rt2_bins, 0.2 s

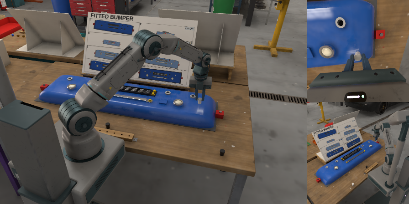R 616 -333 136, 1 -7 -100, 16 -98 7, 23. Base. Camera -504 -559 890, 75 33 -57, 41 -91 0

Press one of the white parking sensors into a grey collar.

0 157 147 127 124 128 128 255 128 128 128
